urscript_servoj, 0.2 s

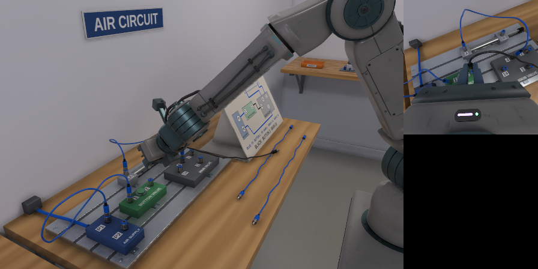R joints -37 29 -14 107 -69 26 105, 647 160 124, 68 -23 -70, -33 -95 -1, 11. Torso joints 485. Base. Camera 185 715 516, 44 -80 -41, -87 -49 0
servoj([-0.6452, 0.4995, -0.2472, 1.8759, -1.1962, 0.4475, 1.8246])
rq_move(230)
set_torso([0.485])
set_base([0.000, 0.000, 0.0000])

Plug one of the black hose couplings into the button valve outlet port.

servoj([-0.6441, 0.4985, -0.2457, 1.8755, -1.1928, 0.4491, 1.8218])
rq_move(254)
set_base([0.000, 0.000, -0.0002])
